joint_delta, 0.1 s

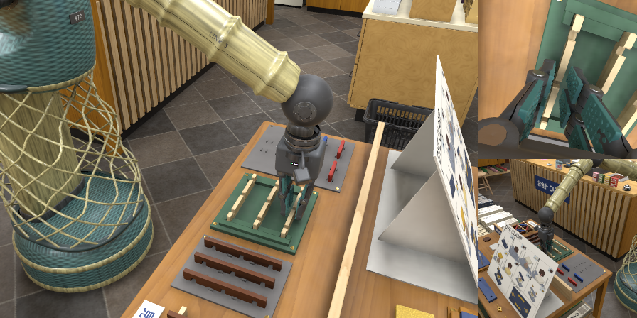R joints 113 20 21 62 -32 -56 100, 958 -335 37, 1 0 -100, -100 2 -1, 18. Torso joints 599. Camera 1062 -937 575, -28 76 -58, 93 36 2

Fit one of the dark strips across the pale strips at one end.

R515511509506487486486510
